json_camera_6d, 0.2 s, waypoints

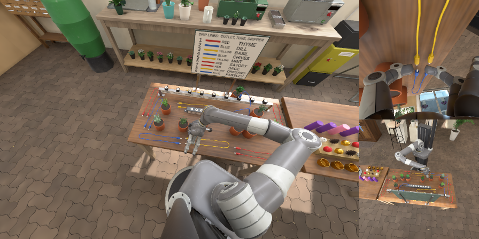R 68 128 868, -38 57 73, -5 77 -63, 25, tips 0 -25 158, 30 125 157, 0 23 160, -30 125 157. Base. Head 35 61. Camera 858, 0 -49 -87
{"arm": {"position": [0.068, 0.128, 0.868], "rotation": [0.923, 0.280, 0.265, -0.052, 0.771, -0.635], "gripper": 0.025, "thumb": [0.000, -0.025, 0.158], "index": [0.030, 0.125, 0.157], "middle": [0.000, 0.023, 0.160], "ring": [-0.030, 0.125, 0.157]}, "base": [0.000, 0.000, 0.000], "head": [0.612, 1.061]}

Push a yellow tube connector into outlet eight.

{"arm": {"position": [0.069, 0.131, 0.874], "rotation": [0.923, 0.280, 0.265, -0.052, 0.771, -0.635], "gripper": 0.024, "thumb": [0.000, -0.025, 0.158], "index": [0.030, 0.125, 0.157], "middle": [0.000, 0.023, 0.161], "ring": [-0.030, 0.124, 0.157]}, "base": [0.000, 0.000, 0.000], "head": [0.612, 1.061]}
